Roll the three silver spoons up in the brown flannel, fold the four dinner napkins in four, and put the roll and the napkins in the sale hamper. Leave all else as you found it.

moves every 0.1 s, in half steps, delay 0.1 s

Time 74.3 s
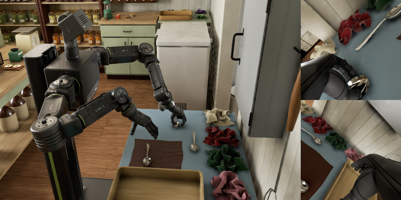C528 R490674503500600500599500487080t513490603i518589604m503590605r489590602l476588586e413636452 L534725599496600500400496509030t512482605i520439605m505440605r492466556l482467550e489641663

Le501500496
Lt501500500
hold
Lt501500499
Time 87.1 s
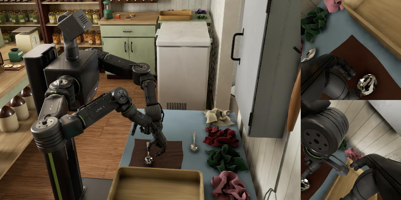C528 R490674503500600500599500487080t513493604i520586605m505587606r492533555l482533550e414636452 L499713525452587505413451508029t513481604i520440605m505440605r492466556l482467550e486646598

R527514507t500501500i500500499m500500499r500500501 L505482586498504484500t500502500i500499500e536494592
R533516508t500503501m500499500 L505480598498504482500i500499500e535472600
R538520509t500512501i500499500m500495500r500501499l500500499 L503478602497504478500i500498500m500499500e531444595
R542524511t500501499i500502498m500496500r500501500l500499500 L502480605497504478500i500499500e526428589
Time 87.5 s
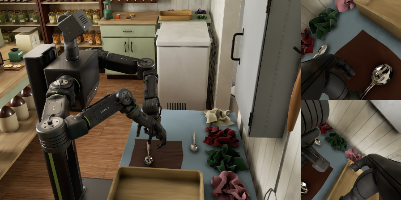C528 R495676504499600500599501487073t513497605i520581607m505585605r492533556l482533550e417637453 L500711538459591504409459510032t513483604i520439605m505439605r492466556l482467550e491645611

R546526512t500500499m500495500 L499482603497504480500t500501500i500499500m500498500e517434583
R551528518t500496498i501505498r500500501l500500501 L499486599497502480500e511446581
R558534527t500502499i501498498m500496500 L496488595497500480500t500502500i500499500e506460576
R566540540t500506501i500504499r500500499l501500500 L494488594497500478500e501454566
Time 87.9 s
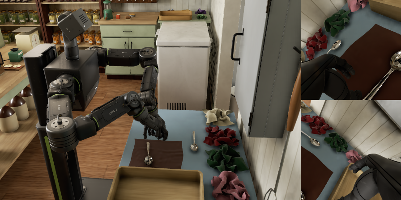C528 R502680506499600500599501487066t513500605i520579607m505579605r492534555l482533550e424638454 L501709553470595503405470513034t512484604i520438605m505437605r492466556l482467550e495635625

R577544552500498500500t500517500i500498500m500491499r500500497l501500498 L490488592499500476500i500498500m500499500e496446563
R585552564t500503500i500503499m500496500r500499500l501500500 L488490592499500476500i500499500e494452563
R592556573500498502500t500501499i500495499m500496500r500500501 L486492591499500476500t500501500i500499500e492468564
R595558580500498502500i500494499l500500501 L487492586497500476500e492480566
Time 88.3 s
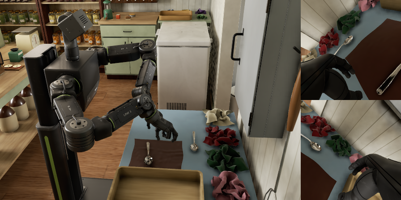C528 R514688513498600500599502488053t513510605i520579606m505572605r492534554l482533550e437641459 L500707566483598502402483513037t512485604i520436605m505436605r492466556l482467550e494627635

R595560582t500502500i500492499m500496500 L486492580497500476500t500501500i500499500m500499500
R591560581500498502500i500502500m500498500 L485494571497500478500t500501500
R585560576t500514499i500498500m500493499r500500499l500500499 L485496558498500482500t500501500i500499500m500499500
R576556569t500503500i500496500m500496500r500499500l500501500 L486496544498500484500i500499500e493490525
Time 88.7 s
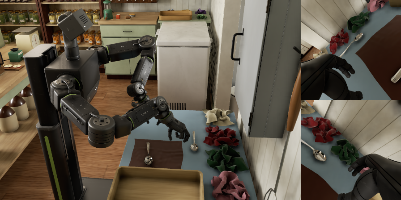C528 R528697525496600501599504489049t513510605i520575606m505570605r492534555l482533550e453646470 L499707578495600500401495513038t512486604i520435605m505435605r492466556l482467550e493625645

R567552562t500502500i500490500l500501500 L488498534498500488500t500501500i500499500m500499500e494488513
R560550555t500505499i500498500m500497500r500500499l500500499 L489498526501500490500i500499500
R555550551t501516497i500496500m500492499r500500498l500500498 L490500519501500490500t500502500i500499500m500499500
R553550550t500499500i500496499m500499500r500501500l500499500 L490502517501500492500i500499500e500492498
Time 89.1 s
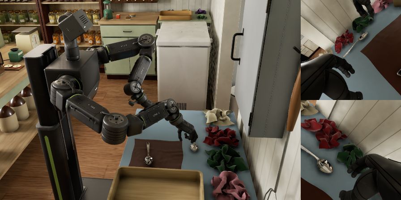C528 R539705534496600501599504489036t513517604i520568606m505565605r492533555l482533549e463651481 L498706583502600499401502513040t512487604i520434605m505434605r492466556l482467550e492624649

R551550548t500500501i500496499m500499500r500500501 L492502515499500492500i500499500m500499500e499492496
R546548546t499492502i500497500m500502501l500500501 L492502513499500492500
R542544541t500498500i500501500 L493502511i500499500m500499500
R537540536t500498500i500498500m500499500 L493504509499500494500
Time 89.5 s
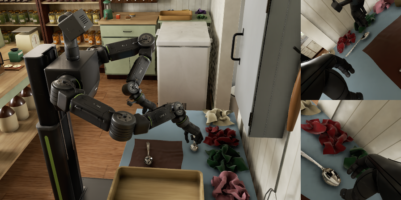C528 R547713541496600501599504489032t513518605i520564605m505563605r492534555l482533550e469655491 L497707586506600499401506513042t512488604i520433605m505433605r492466556l482467550e492623649

R530534530t500501500i500499500m501500500 L495504509t501501500i500499500m500499500
R523526523t500506499i500497500m500498499 L495504507499500496500i500499500
R514518516t500501500i500499500m500498500
Rt500503500i500498500 Lt500501500
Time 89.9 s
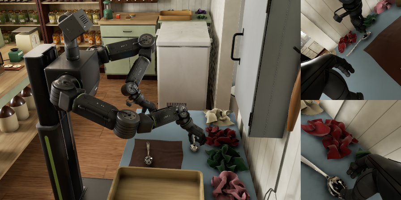C528 R552718546496600501599504489029t513520604i520562605m505562605r492534555l482533550e472658500 L496707587508600499401508513044t513489604i520432605m505432605r492466556l482467550e492623649

Rt500497500
Rt500498500
hold
hold
hold
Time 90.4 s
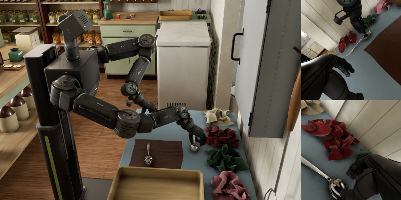C528 R553719547497600501599503489029t513518604i520561605m505560605r492534555l482533550e473659502 L496708587509600499401509513045t513490604i520432605m505432605r492466556l482467550e492624649

hold
L498498498
R496496501
L497500496
L498500498
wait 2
R498502500
R498504498
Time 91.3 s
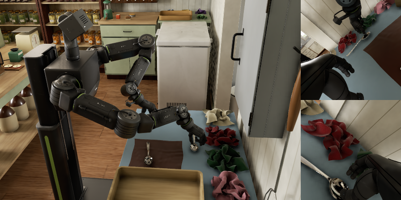C528 R552719547497600501599503489029t513518604i520561605m505560605r492534555l482533550e473659501 L496708587509600499401509513045t513490604i520432605m505432605r492466556l482467550e492624648

R498510498
R498512498
R498516500e503502510
R498516500
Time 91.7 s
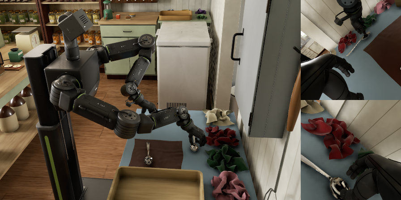C528 R552721546497600501599503489029t513518604i520561605m505560605r492534555l482533550e473660502 L496708587509600499401509513045t513490604i520432605m505432605r492466556l482467550e492624648

R498518500
R496518501
R496518499
R498516498
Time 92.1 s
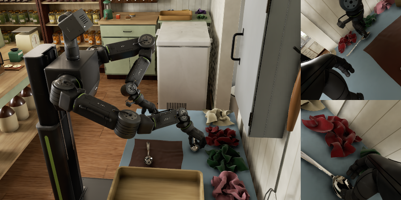C528 R552724547497600501599503489029t513518604i520561605m505560605r492534555l482533550e473660502 L496708587509600499401509513045t513490604i520432605m505432605r492466556l482467550e493624648

R498512500
R498510500
hold
hold
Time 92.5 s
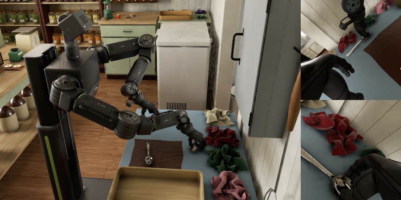C528 R552726546497600501599503489029t513518604i520561605m505560605r492534555l482533550e472661503 L496708587509600499401509513045t513490604i520432605m505432605r492466556l482467550e493624648

hold
hold
R494500501t500502500i500498500m500498500
R490500501498500502500t500503500i500499500
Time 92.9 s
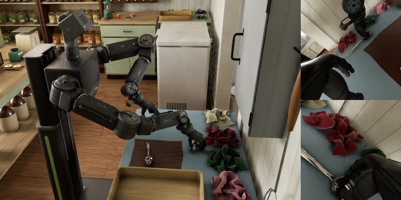C528 R552726546497600501599503489029t513518604i520561605m505560605r492534555l482533550e472662503 L496708587509600499401509513045t513490604i520432605m505432605r492466556l482467550e493624648

R488500502t501510498i500496499m500496499r500500499l501500499
R488500504501500504500t501513497i500494499m500494498r500500497l501500498
R492500503501500506500
R494500501501500506500i500496499m500496499l500500498
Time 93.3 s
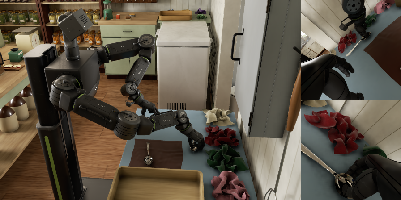C528 R551726547495600500599505489014t513529602i520556604m505555604r492534553l482533548e472662503 L496708587509600499401509513045t513490604i520432605m505432605r492466556l482467550e493624648

R496498501501500508500t500506498i499496499m500496499r500500498l500500498
R498498500501500510500t501507498i499495499m500495499r500500498
R500498500500500514500t501508498i499495499m500495499r500500498l500500498
R502500500501500520500t501508498i500495499m500495499r500500498
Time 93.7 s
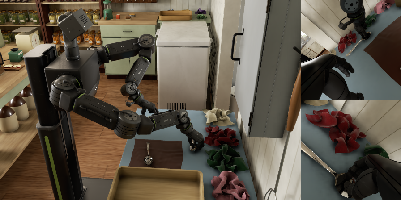C528 R550726547491600501599509489005t514534601i519552604m505551603r492533551l482533546e473661504 L496708587509600499401509513045t513490604i520432605m505432605r492466556l482467550e493624648

R504500499501500524500t501508497i500495499l500501498
R506500499504500528500t501508497m499495498r500501498
R508500497504500532500
R510500499505500536500l500501499
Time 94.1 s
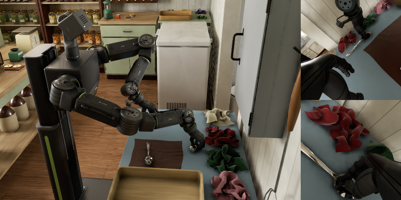C528 R551726547478598502597522489001t514536601i519550604m505550603r492534549l482534544e475660508 L496708587509600499401509513045t513490604i520432605m505432605r492466556l482467550e493624648

R512498498505500536500t500503499i499498499m500498499r500501499
R508498501504500532500t499496501i500501500m500501500
R500498502t500498501i500499500m500499500r499501501l500500501
Rt500500501
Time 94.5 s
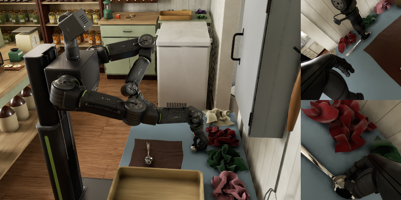C528 R553726547461592504591540490001t514536601i519550604m505550603r492535548l482535543e478659524 L496708587509600499401509513045t513490604i520432605m505432605r492466556l482467550e493624648

Rt500503500i500498500m500497500r500500501
R494498497t500504499i500498500
Rt500505498i500497499m500497499
R496498499500500500500t501506498i499496499m500496499
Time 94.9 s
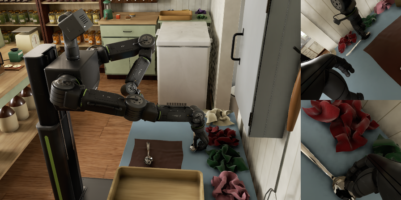C528 R553726547458591504590542490000t514536602i519548604m505548603r492535549l482535545e478657531 L496708587509600499401509513045t513490604i520432605m505432605r492466556l482467550e493624648

Rt501507497i499495499m500495498r500501499
Rt501508497l500500499
Rt501510496i499494498m500494498
Rt501512496i499494498r500500499
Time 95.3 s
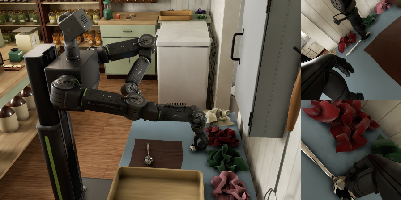C528 R553726547458591504590542490000t514537602i519547604m505547603r492536548l482535544e478657532 L496708587509600499401509513045t513490604i520432605m505432605r492466556l482467550e493624648

Rt501512495i499493498
Rm500493497
Rt501513494i499492497m500492496l500500499
Rr499501499
R492494499
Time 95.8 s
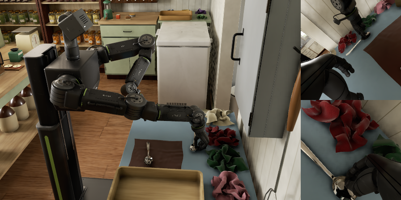C528 R553726547458591504590542490000t514537602i519547605m506546604r492536548l481535543e478657533 L496708587509600499401509513045t513490604i520432605m505432605r492466556l482467550e493624648

R492490499
R490482497
R488476498
R486472498
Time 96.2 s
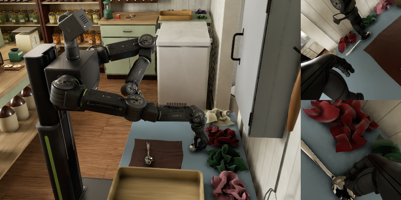C528 R553725547458591504590542490000t514537602i519547604m506546604r491536547l481535543e478657529 L496708587509600499401509513045t513490604i520432605m505432605r492466556l482467550e493624648

R484472498
R479472497
R477474493
R470476490500500502500
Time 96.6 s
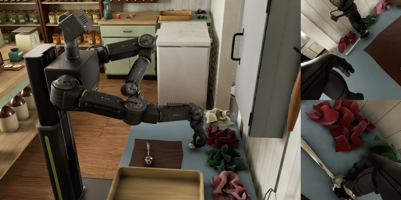C528 R551721546458591504590542490000t514537602i519547605m506546604r491536547l481535543e478657521 L496708587509600499401509513045t513490604i520432605m505432605r492466556l482467550e493624648

R462476487501498504500e490490441
R453476482e489486433
R447476479501496506500e487478429
R442478473501496506500e484472427
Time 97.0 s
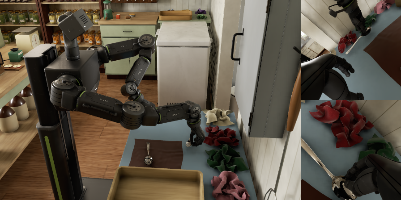C528 R546718545457590504590543490000t514537602i519547605m506546604r491536547l481535543e477656511 L496708587509600499401509513045t513490604i520432605m505432605r492466556l482467550e493624648

R436480470501496508500e482466428
R433482468501496508500e479466430
R431484469501496510500e477462434
R431486469501496510500t502514494e476460439
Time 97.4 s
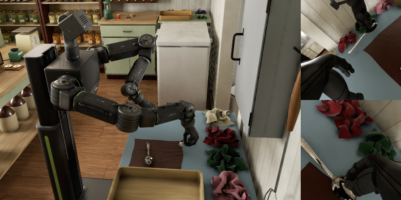C528 R537715541455589503589545492000t514537602i519547605m506546604r491536547l481535543e474651499 L496708587509600499401509513045t513490604i520432605m505432605r492466556l482467550e492624648

R431490469501496510500e474462443
R431494469501496508500e477468451
R431496469501496510500e471472449
R429498469501496510500e474470455
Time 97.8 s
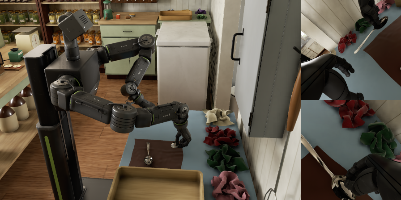C528 R527714536451587503587549494000t514537602i519547605m506545604r491536547l481535543e470645490 L496708587509600499401509513045t513490604i520432605m505432605r492466556l482467550e492624649

R427500467501496510500e472474455
R425502465502496512500e465478452
R423504466502494512500
R423504468502494512500
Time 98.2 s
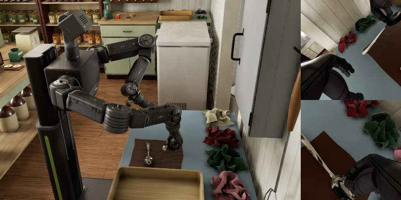C528 R516714531447585502585553496000t515537602i519547605m506545604r491536547l481535543e465641482 L496708587509600499401509513045t513490604i520432605m505432605r492466556l482467550e492624648

R427504469500496512500
R434504472499496510500
R443506477499498510500
R453508482
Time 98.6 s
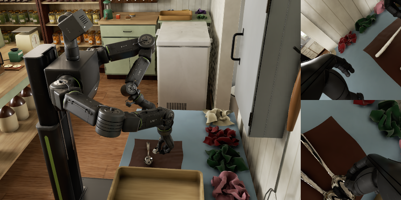C528 R505714526442582501582558498000t515537602i519547605m506545604r491536547l481535543e460640475 L496708587509600499401509513045t513490604i520432605m505432605r492466556l482467550e492624649

R462510487501498506500
R470512490
R475516493501498504500
R481518494
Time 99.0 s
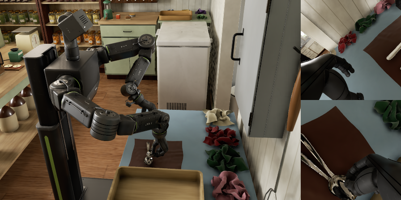C528 R499716523440580500580560499000t515537602i519547605m506545604r491536547l481535543e456641472 L496708587509600499401509513045t513490604i520432605m505432605r492466556l482467550e492624649

R485516496
R490512499500500502500
hold
hold
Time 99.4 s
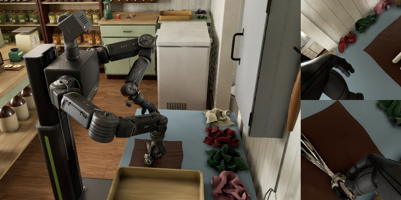C528 R496719522439579500579561500000t515537602i519547605m506545604r491536547l481535543e455642471 L496708587509600499401509513045t513490604i520432605m505432605r492466556l482467550e492624649

hold
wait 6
R498500502504498499500
R500502502508494499500
R500504500512490498500
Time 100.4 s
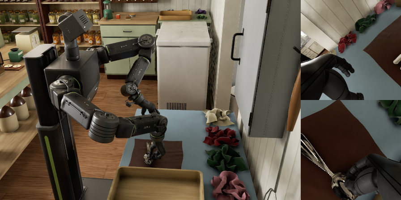C528 R496719522438579500579562500000t515537602i519547605m506545604r491536547l481535543e455642471 L496708587509600499401509513045t513490604i520432605m505432605r492466556l482467550e492624649

R502506500514488498500
R502506500514486500500
R500506500510488501500
R500508502508490501500
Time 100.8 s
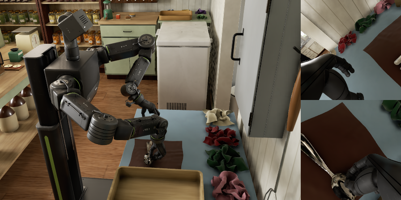C528 R496720522438579502579561509000t515537602i519547605m506545604r491536547l481535543e454644470 L496708587509600499401509513045t513490604i520432605m505432605r492466556l482467550e492624649

R498510502504492499500
R500508500
R500508500
hold
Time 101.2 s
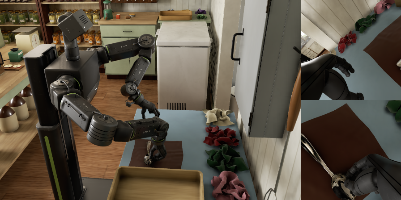C528 R497722522438578502578561515000t515537602i519547605m506545604r491536547l481535543e454645470 L496708587509600499401509513045t513490604i520432605m505432605r492466556l482467550e492624649

hold
hold
hold
hold
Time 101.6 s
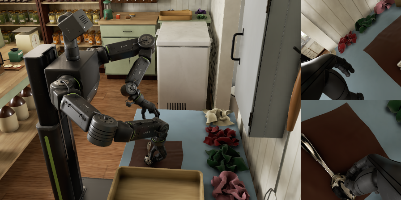C528 R497722522438579501578561515000t515537602i519547605m506545603r491536547l481535543e454645470 L496708587509600499401509513045t513490604i520432605m505432605r492466556l482467550e492624649

Rt500507497i500496499m499497499
Rt499500500i500499500m500499500
R500496502t500499500i500501500m500501500
Rt500498500i499501500m500502500
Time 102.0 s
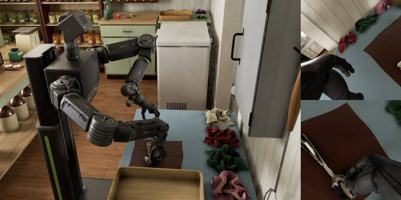C528 R497722522438579501578561515000t514536603i520548605m506545604r491536547l481535543e454645470 L496708587509600499401509513045t513490604i520432605m505432605r492466556l482467550e492624649

R502494500t500501500i500500499m500500499
R502492500t500500499i500500499m500501500
R502488500500500498500t500495500i500505500m501505500e504492503
R502484500499502494500t499489501i500509500m500508501r500500503l500500501e500484498
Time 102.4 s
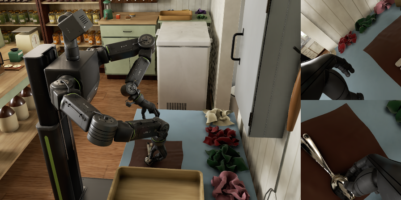C528 R497722522438579501578561515000t515535603i519549605m506546603r491536547l481535543e454645471 L496708587509600499401509513045t513490604i520432605m505432605r492466556l482467550e492624649

R502478500496504488500r500498505l501498502e495484495
R502472498496508482500t499491501i500506500m499506501r500499503l501499504e486480486
R502466498495512478500t499493501i500504501m499506501r500498504l501499503
R503462496495514474500i500501501r500499504
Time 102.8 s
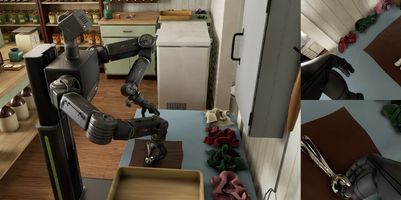C528 R498719522442581501581557513019t514525604i519558605m506554604r491535551l482533545e453643470 L496708587509600499401509513045t513490604i520432605m505432605r492466556l482467550e493624648

R502464498495514474500t499496500i500501500m500504500l500499504
R502468498495512476500
R500476500496508482500t500498500r500500501
R500484500496506488500
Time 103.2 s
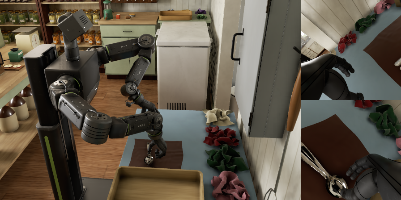C528 R499714521453588503588547505028t513519604i519560605m505560605r491534555l482532549e449640466 L496708587509600499401509513045t513490604i520432605m505432605r492466556l482467550e492624649

hold
hold
hold
hold
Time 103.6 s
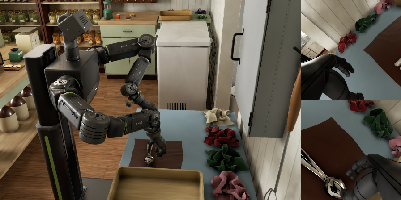C528 R499713521458591503591542502030t513518604i519560605m505560605r491534555l482532550e448639466 L496708587509600499401509513045t513490604i520432605m505432605r492466556l482467550e492624649

R490500499499502494500t500501500i500501500 L493502493t500499500i500501500e504494481
R478500499499504490500 L486506484500500502500t500497500i500502500m500502500e506492465
R465502496498506484500i501500500 L478510473501500504500t500494500i500503500m500503500r500500499e507486443
R457502496497506478500i500499500 L471514465t500498500i500502500m500502500r499500500e507486431
R451504494497508476500t500504499m500499500 L469516460501500506500t500497500i500502500m500502500e505494427
